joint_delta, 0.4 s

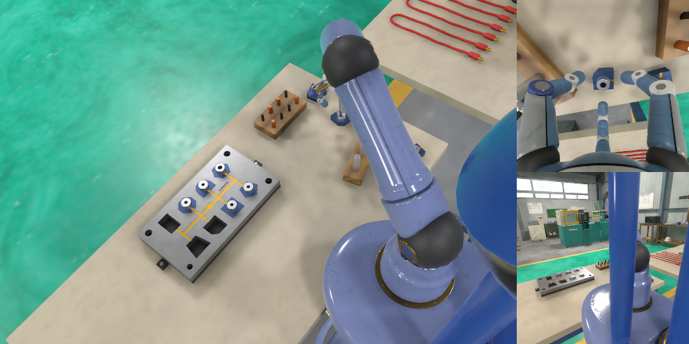R joints 17 47 -30 90 28 51 -13, 466 -315 922, -1 1 -100, 70 -71 -1, 60, tips 0 -38 147, 33 19 146, -33 19 147. Torso joints 586. Base. Camera -5 428 1965, 41 -36 -84, -76 -64 -10

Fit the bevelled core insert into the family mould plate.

R517513504486503496489501t500501500i500500500m500499500
